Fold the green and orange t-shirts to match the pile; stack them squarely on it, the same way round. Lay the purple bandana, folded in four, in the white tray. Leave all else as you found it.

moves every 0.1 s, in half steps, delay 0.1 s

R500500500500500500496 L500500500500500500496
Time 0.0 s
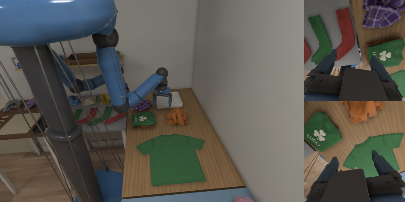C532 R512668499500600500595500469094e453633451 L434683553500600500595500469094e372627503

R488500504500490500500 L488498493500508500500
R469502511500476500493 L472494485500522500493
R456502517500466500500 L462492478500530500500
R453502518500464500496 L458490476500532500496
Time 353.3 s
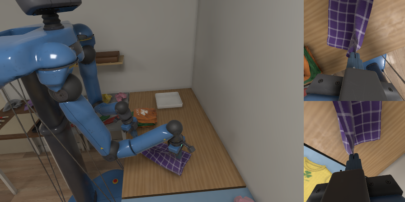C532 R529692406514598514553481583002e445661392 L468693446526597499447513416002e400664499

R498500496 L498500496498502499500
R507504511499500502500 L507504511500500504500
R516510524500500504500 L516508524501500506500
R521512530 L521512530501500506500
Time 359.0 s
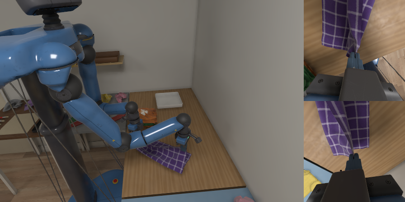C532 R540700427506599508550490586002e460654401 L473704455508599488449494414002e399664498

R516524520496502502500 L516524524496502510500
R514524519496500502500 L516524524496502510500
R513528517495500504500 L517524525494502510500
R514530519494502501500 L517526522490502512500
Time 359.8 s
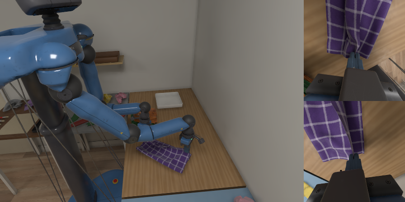C532 R547714435502600500553499585002e470647408 L480716465490596475448474418002e408664495

R508532510493500503500 L512524519489502510500
R508528510491500504500 L511522516487500509500
R505528508491500504500 L509520515488500511500
R503524507492500502500 L509516513489500510500
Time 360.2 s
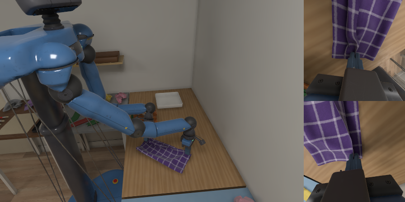C532 R548720437500600495553505585002e475642411 L482720468484593468450464421002e412664495

R502514504 L505508508
L501502503497500501500
hold
R499498497499500502500
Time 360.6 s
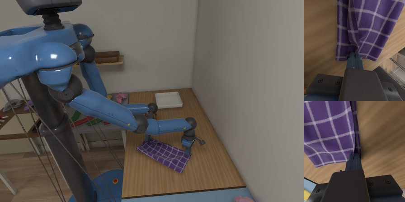C532 R549723438499600492553507585002e479638414 L483722470481591463451459423002e415664495

hold
hold
hold
L494498494
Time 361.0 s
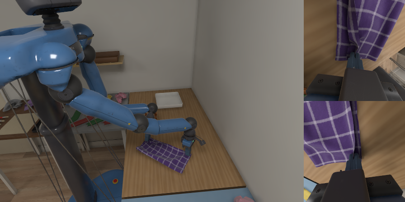C532 R549723437498600492553508585002e480637414 L483722470481591464451459423002e415664495

R497500501 L488498490
L489498491
R500500500500500500510 L494498494500500500510
R502500501501500498507 L497500498503500499507
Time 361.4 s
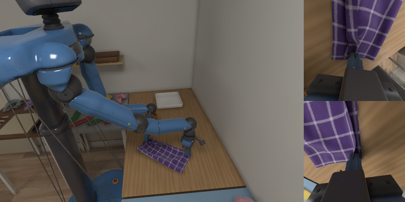C532 R548723437498600492553508585002e479638414 L482722468481591464451459423002e413664495

R502500501504500498511 L502500501505500496513
R501500503 L502500504506500494500
R502500504501500498508 L502500504506500494515
R504500505502500497500 L502502504507500497500
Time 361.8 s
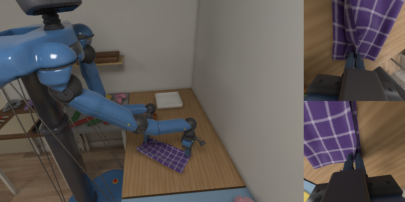C532 R549723438500600494553506585013e479638413 L482722469484593468450464421019e412664495

R506500506504500498513 L503502507507500497511
R506498506 L505500508506500494500
R506498506504500498500 L505500508506500494500
R505500508505500496500 L506500509510500492500
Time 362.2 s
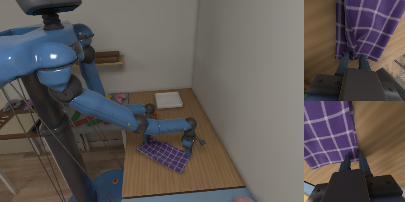C532 R550723439501600496553502585026e479638413 L483722470487595472449470420030e411664495

R505498508505500496500 L509500513514500490500
R506496509507500497500 L511502516516500489500
R506496509507500497503 L513502520516498489503
R507496507505500496500 L517500522516498489500
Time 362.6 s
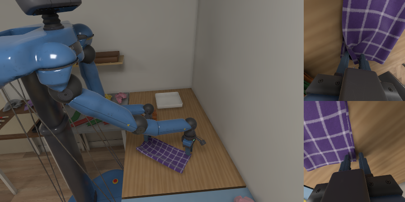C532 R551722441504600500553498585026e478639413 L485723473494598482447482417030e409664495

R506496509505500496504 L517500522516500489504
R505494508507500497500 L517500522516500489500
R503492507507500497500 L517500522516500489500
R502486504505500496500 L518494521513500491500
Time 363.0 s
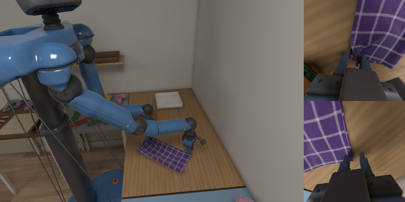C532 R553721443507600505553492585030e477640412 L489723479503600496447498415034e408664495

R501478503504500498500 L517486518510500492500
R497470501504500498500 L515478517510500492500
R496466500504500498503 L513474513507500493503
R494464498504506498500 L507470507504508493500
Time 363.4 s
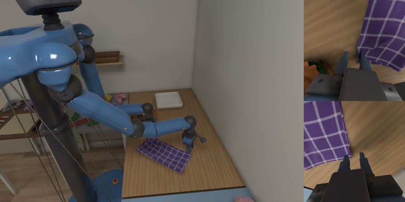C532 R552716443509599508553489584030e474643411 L492719482508600502447506416034e409664495

R489464498503514499504 L502466501502516494504
R484462495501516498500 L500464496500518496500
R480460494501516498500 L500460496500518496500
R477460492502516501500 L500456493499518494500
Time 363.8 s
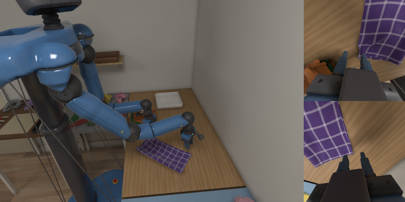C532 R550708442511599509560486579034e470647409 L493712482513599502438510422038e408664495

R471458489503516499503 L496452491499520494500
R465458488503516499500 L496448488500520496500
R461456487502516501500 L495444485500518496503
R459452486502516501500 L493438481499518494500
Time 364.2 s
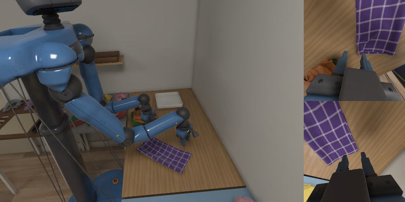C532 R542697439513599509571485569037e461653406 L492699480518598500427513433038e407664495

R460454484501514498500 L491440480499518494500
R474474488501508498500 L494464487
R490492496 L499490494500504500500
hold
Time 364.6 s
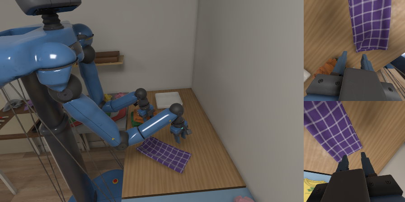C532 R536690437514599509575483564037e456655404 L491691477520598498421515440041e408664495

R502502501499500502500 L502500501
hold
hold
R500498500
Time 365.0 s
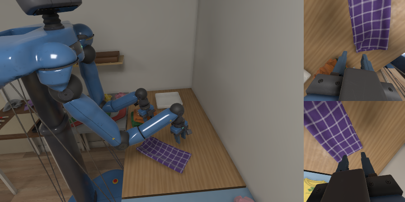C532 R536691437514599509575484564037e457655404 L491691477520598498421514440041e408664495

hold
hold
R471500501502514501500 L500502500500514500500
R441502503504528500500 L497502501502528501500
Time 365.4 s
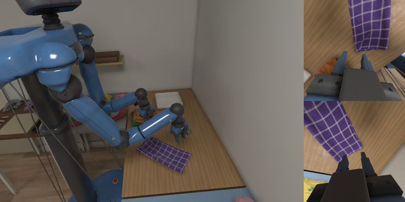C532 R534691437514599509578484560037e455656404 L491691477520598497419514443041e408664495

R431504504506532502500 L494502501501532503500
R433502505506532502500 L494504498499532502497
R435504506505532503500 L496508500499532502500
R437508505505532503497 L496510500501532503497
